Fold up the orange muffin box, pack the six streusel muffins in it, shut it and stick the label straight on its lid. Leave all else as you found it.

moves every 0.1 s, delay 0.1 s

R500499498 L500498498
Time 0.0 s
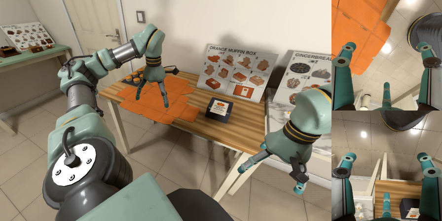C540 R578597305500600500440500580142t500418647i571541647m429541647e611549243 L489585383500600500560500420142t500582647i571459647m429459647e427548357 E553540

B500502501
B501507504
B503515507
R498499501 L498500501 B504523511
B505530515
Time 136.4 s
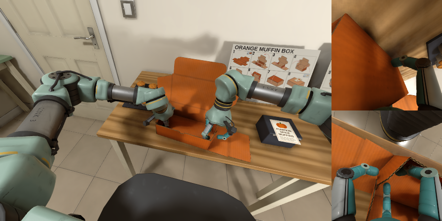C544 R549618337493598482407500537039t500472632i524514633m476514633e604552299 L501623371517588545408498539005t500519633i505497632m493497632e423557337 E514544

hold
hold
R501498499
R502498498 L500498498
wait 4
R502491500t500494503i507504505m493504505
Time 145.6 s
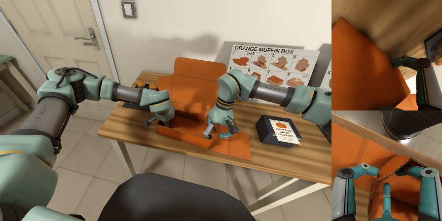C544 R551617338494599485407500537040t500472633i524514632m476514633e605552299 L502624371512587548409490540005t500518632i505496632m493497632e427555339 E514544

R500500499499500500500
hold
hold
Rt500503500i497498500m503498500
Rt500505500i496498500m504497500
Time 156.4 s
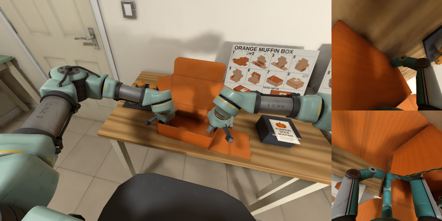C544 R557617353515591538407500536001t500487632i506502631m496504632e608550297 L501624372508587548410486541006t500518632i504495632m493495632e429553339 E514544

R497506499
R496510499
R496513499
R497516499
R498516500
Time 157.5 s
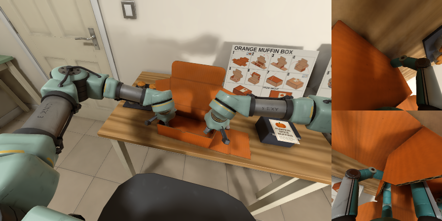C544 R555620353515591538407500536001t500487630i506503631m496504631e607552299 L502624372507587548410485540006t500517632i504495632m493495632e430554340 E514544

L499514500504498499500
L499516500504498498500
L500519500505498498500
L500521500505498498500
L500522500
hold
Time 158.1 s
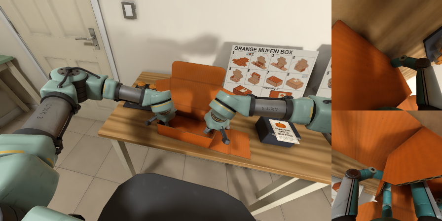C544 R555620353515591538407500536001t500487630i506503631m496504631e607552299 L502625373509587549409487540006t500518632i505495632m493496632e430554340 E514544

hold
hold
hold
L498519501507497501500t500492496i490507492m511506492
L497517501507497502500t500486492i484511484m517510485
L497515502508497503500t500483489i480513479m521512480
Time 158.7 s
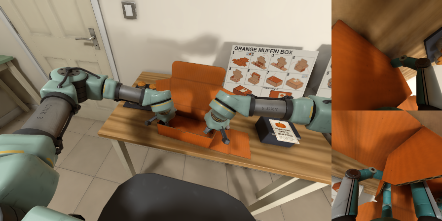C544 R555620353515591538407500536001t500487630i506503631m496504631e607552299 L502625373509587548410487540005t500517632i504495632m493496632e430554340 E514544

L496514502508497504500
Li480514479
Lt500484489
Li480515478m521514479
hold
hold
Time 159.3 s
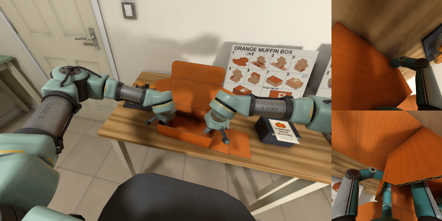C544 R555620353514591538407500536001t500487630i506503631m496504631e607552299 L501624373507587550410484541005t500516632i504494632m493495632e431554340 E514544

hold
hold
hold
hold
L497516502
L498519502
L498520502
L498522502
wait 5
R502504500500500500500t500506497i491495494m509494494
R502500500t500499500i499500500m501500500
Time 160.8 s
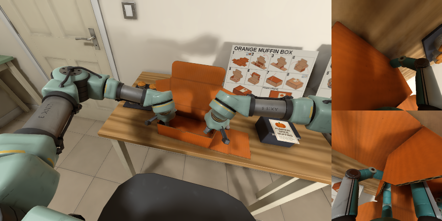C544 R555620353515591539407500536001t500487630i506503631m496504631e607552299 L502625373507587549410484541005t500516632i504494632m493495632e431554341 E514544

R502499500t500498500i501501500m499501500
Rt500497500i502501500m498501500
Rt500496500i503502499m497502499
Rt500492501i509506500m490505500
Rt500485503i515509501m483509501
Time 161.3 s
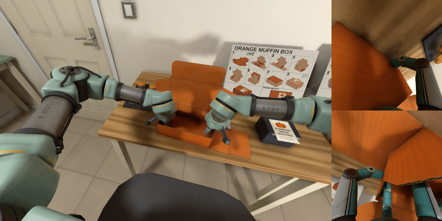C544 R555619353515591539407500536011t500482630i510505631m491506631e607552299 L501625373507587549410484541005t500516632i504494632m493495632e430554340 E514544

R500498500t500489503i514508501
R499488495t500495501
R497475489499500501500i504503501
R495457482497500503500
R498445475493499506500m499500500
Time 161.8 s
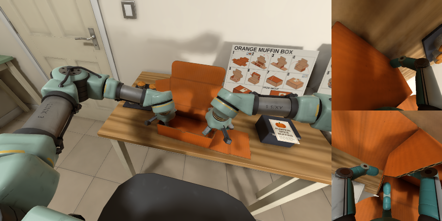C544 R554613350514591538407499536039t500472632i524514633m477514633e608548298 L501625372507587549410484541005t500516632i504494632m493495632e430554340 E514544

R515448470487498510500
R537461466483498514500
R558484467480498515500e553498448
R569504470481498514500e550507446
R570527478481498509500
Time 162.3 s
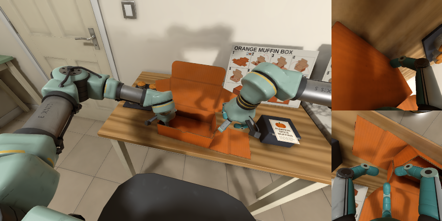C544 R564600338500598522407492535039t500472632i524514633m476514633e619542288 L501625373507587549410484541005t500516632i504494632m493495632e431554340 E514544

R564543486483499504500
R550553492488499503500
R536554496493499504500
R523548497498499507500
R514538498501500508500
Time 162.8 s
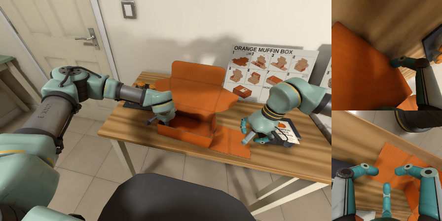C544 R586618333491599504407490534039t500472632i524514633m476514633e631552274 L501624373507587549410484541005t500516632i504494632m493495632e430554340 E514544

R507524499
R503513500
hold
hold
hold
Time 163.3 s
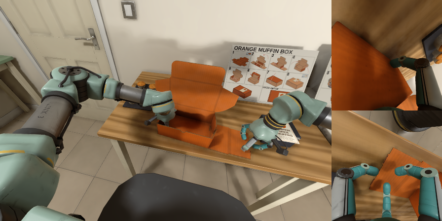C544 R588625332486599505407485534039t500472632i524514633m476514633e633556271 L501625373507587549410484541005t500516632i504494632m493495632e430554340 E514544

hold
hold
hold
hold
R499500502
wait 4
R500504502501500502500
R500507503501500504500
R500509503
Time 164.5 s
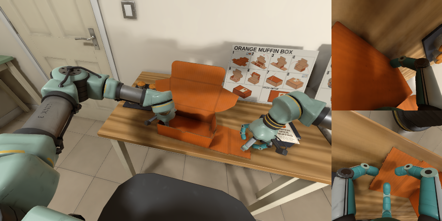C544 R587625333485599506408484534039t500472632i524514633m476514633e632557271 L501625373507587549410484541005t500516632i504494632m493495632e430554340 E514544

R498509503
R496506503
R493504504
R491502504
R490501504
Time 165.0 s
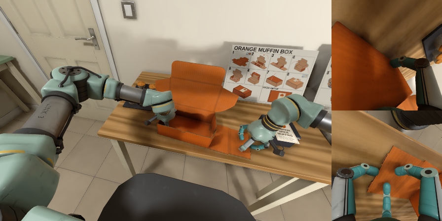C544 R586627334482598506408481534040t500472632i524514633m476514633e632559271 L501625373507587549410484541005t500516632i504494632m493495632e430554340 E514544

R492499503t500500501
R493497503t500502501
R495497502500499501500
Rt500505500
Rt500507499
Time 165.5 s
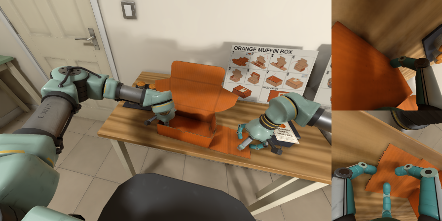C544 R585626334482598506408481534043t500467635i524514633m476514633e631559272 L501625373507587549410484541005t500516632i504494632m493495632e430554341 E514544

Rt500508498
Rt500509497
Rt500510497
Rt500510496
R496496502502500504500t500511496
R496491502503500508500t500511495
R496484502505500515500
R496480502507499518500t500512494
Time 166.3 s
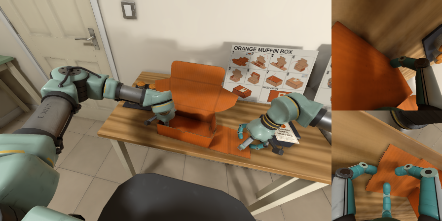C544 R585625334478597508409477534042t500468635i524514633m476514633e633559269 L501625373507587549410484541005t500516632i504494632m493495632e430554340 E514544

R495484502506499516500t500513494
R494489502t500513494
Rt500512495
hold
hold
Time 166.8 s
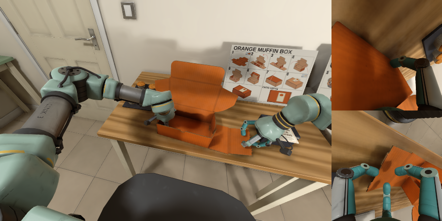C544 R585620334464592513413462532038t500474630i524514633m476514633e635560264 L501625373507587549410484541005t500516632i504494632m493495632e429554341 E514544

Rt500508499
Rt500507500
R493501503501500502500
R492494504502500507500t500506501
R491486504505500513500t500506502
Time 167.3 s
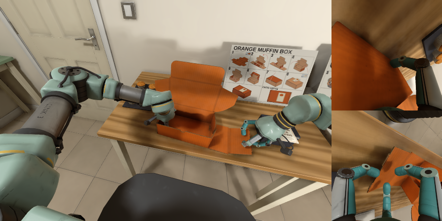C544 R585620335464592514414461532038t500474630i524514633m476514633e636560264 L501625373507587549410484541005t500516632i504494632m493495632e429554341 E514544

R488478506507499519500t500506502
R485475507508499521500t500506501
R482475508508499521500t500504501
R481478508507500520500t500501502
R485484507505500515500t500498503
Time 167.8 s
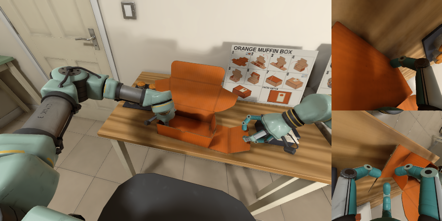C544 R581611336444580521425440527035t500479631i524514633m476514633e638563258 L501625373507587549410484541005t500516632i504494632m493495632e430554341 E514544

Rt500496503
Rt500495503
Rt500495502
Rt500495502
Rt500495502
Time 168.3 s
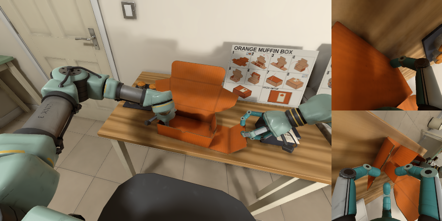C544 R578607337436573523431432525038t500475632i524514633m476514633e638564257 L501625373507587549410484541005t500516632i504494632m493495632e430554341 E514544

hold
Rt500496502
hold
hold
hold
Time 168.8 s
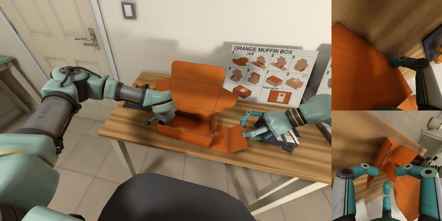C544 R578607337436573524431432525040t500472633i524514633m476514633e638564257 L501625373507587549410484541005t500516632i504494632m493495632e430554341 E514544

R493500503501500503500
R488498505502500505500
R484499507502500505500
R482502508t500498502
R483508507499500499500
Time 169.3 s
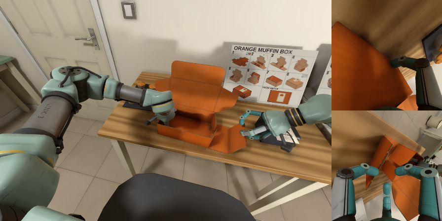C544 R577606338434571525434429525039t500473632i524514633m476514633e638565258 L501625373507587549410484541005t500516632i504494632m493495632e430554341 E514544

R486514506498500496500
R490520505497499493500t500494505
R495520505497500491500
R497522504496500490500 L497522501507497501500
R497523504496500489500t500501500
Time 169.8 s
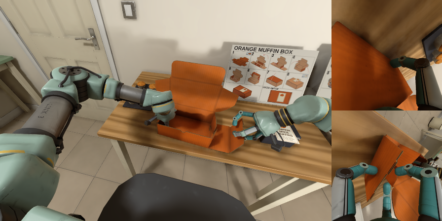C544 R572611340437574523430433526042t500469635i524514633m476514633e636566262 L501624373507587549410484541005t500516632i504494632m493495632e430554340 E514544

R492529505495500485500t500502499e489495523
R488532506494500482500t500503498
R488526505495500485500t500503498
R492515504t500503498
hold
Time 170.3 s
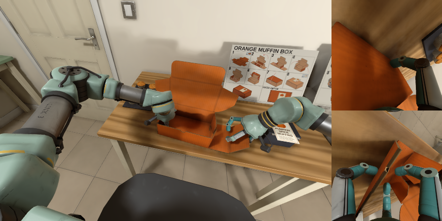C544 R570623341454587517418451530040t500471633i524514633m476514633e631565271 L501625373507587550410484541005t500516632i504494632m493495632e430554340 E514544

R498501501499500498500t500503499
hold
R498500501
hold
R498499501t500498500i504502500m496502500
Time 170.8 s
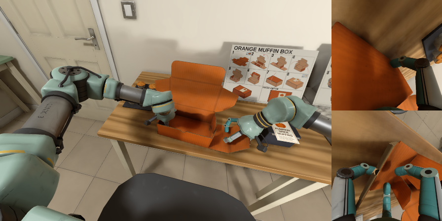C544 R569624341456588516417453531040t500472633i524514633m476514633e631564272 L501625373507587550410484541005t500516632i504494632m493495632e430554340 E514544

R496491502501500502500t500493506i511506510m489506510
R494482502501500504500t500487510i511506510m489506510
R494476503501500505500t500487508
R494474503501500504500t500492503
R494474503501500504500t500501498
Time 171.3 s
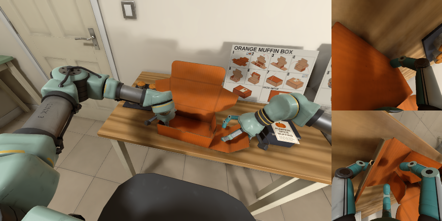C544 R568618342453586517419450530068t500456642i536520643m464520643e631563271 L501625373507587550410484541005t500516632i504494632m493495632e430554340 E514544

R493474503501500503500t500503497
R491474504t500505496
R489474505t500505497
R487473505t500505498
R485474506t500505500
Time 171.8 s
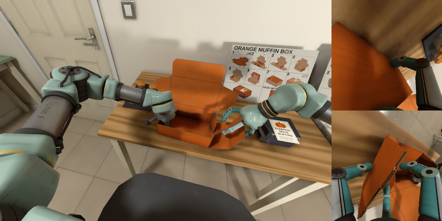C544 R564608343450585518420447530066t500459639i536520643m464520643e631559273 L501625373507587550410484541005t500516632i504494632m493495632e430554340 E514544

R482476507500500499500t500505501
R479478508499500498500t500504502
R476480509
R475481510499500497500t500503501
R472485511499500497500t500502501
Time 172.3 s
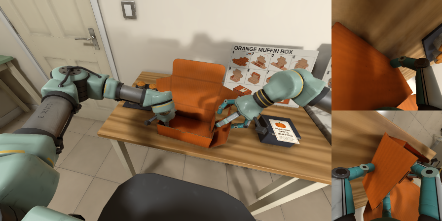C544 R557599346452586517419449530064t500462641i536520643m464520643e627555279 L501625373507587550410483541005t500516632i504494632m493495632e430554340 E514544

R471488512499500496500
R469492512498500496500t500501501
R468494513498500495500
R465501513497500493500t500500501
R463508514497500491500
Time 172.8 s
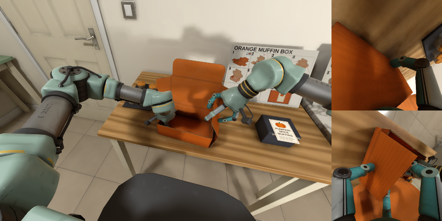C544 R547596349456589516417454531064t500462643i536520643m464521643e620551287 L501625373507587550410483541005t500516632i504494632m493495632e430554340 E514544

R467514513497500490500
R475517510497500491500t500501500
R489508506500500499500
R504495502502500507500t500508500
R525482496505500515500t500510500m501497500
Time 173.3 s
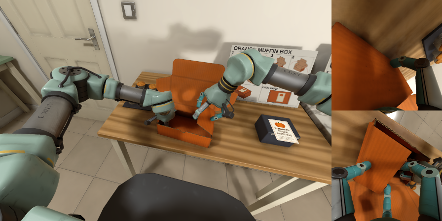C544 R539597353467594512412465533071t500453643i536521643m464522643e609546298 L501625373507587550410484541005t500516632i504494632m493495632e430554341 E514544

R543473491507500519500t500512499m501497500
R559474483506500517500t500508499
R568482477505500512500m500500499
R572493475t500500501m500501500
R573501474t500496500e539502447
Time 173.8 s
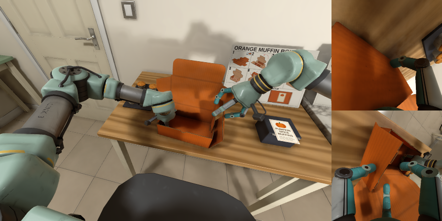C544 R556589347451585518420448530062t500465643i536521643m465520643e624550283 L501624372507587550410483541005t500516632i504494632m493495632e430554340 E514544

R573507474499499500500t500495500
R570512475498499497500t500496500
R560524478498500496500
R547534483498500495500
R530540489498500495500
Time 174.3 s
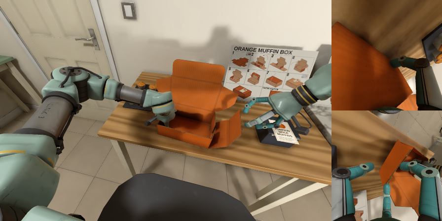C544 R585596337452586518419449530066t500460643i536520643m465521643e637552262 L501625373507587550410483541005t500516632i504494632m493495632e430554340 E514544

R515537495498500495500
R506527499
hold
hold
R499501501
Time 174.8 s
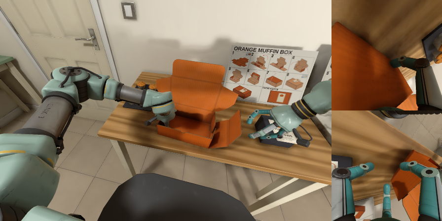C544 R589606336456588516417453530066t500460643i536520643m465521643e638555260 L501625373507587550410483541005t500516632i504494632m493495632e430554340 E514544

hold
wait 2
R489502505500500501500
R478505509501500502500
R468507512501500503500
R466507513501500503500
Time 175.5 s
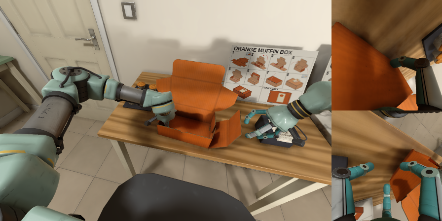C544 R584607337455587517418452530066t500460643i536520643m465521643e636557263 L501625373507587550410483541005t500516632i504494632m493495632e430554340 E514544

R468502512502500506500
R472497510503500508500
R476492510504500511500
R477490509504500512500
R476490509504500511500
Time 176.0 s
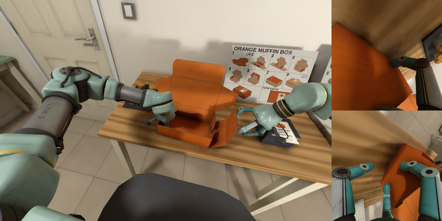C544 R574607341447583519422444528066t500460643i536520643m465521643e635560266 L501625373507587550410483541005t500516632i504494632m493495632e430554340 E514544

R474491510503500509500
R473492510502500507500
R473494511502500506500
R473497511i500501501e492501514
R472499511501500502500e490500517
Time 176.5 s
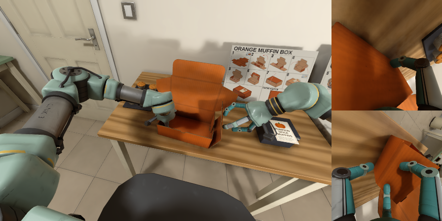C544 R563603345438575523430434526065t500460643i536520643m465521643e632563270 L501625373507587550410483541005t500516632i504494632m493495632e430554340 E514544

R472501511500500500500e489499518
R471502511499500497500i499501500e485499523
R469506512497500491500
R467511512495500485500
R472513511493500479500
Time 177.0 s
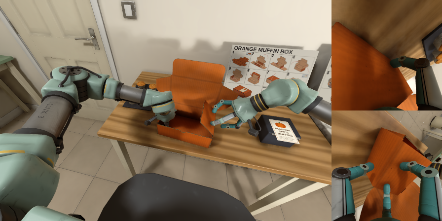C544 R552604349442579521426439527065t500460643i535520643m465521643e626561280 L501624373507587550410483541005t500516632i504494632m493495632e430554340 E514544

R479513508492500477500
R486512506491501475500
R491511504491501475500i501500500
R495510503491500476500m499499500
R499510501492500478500
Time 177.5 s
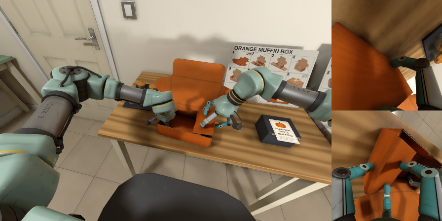C544 R547609351470595511411468532065t500459643i535521643m465521643e613551294 L501624372507587550410483541005t500516632i504494632m493495632e430554340 E514544

R501510501492500479500
R502509500493500480500i500499500
R502506500495500485500
hold
hold
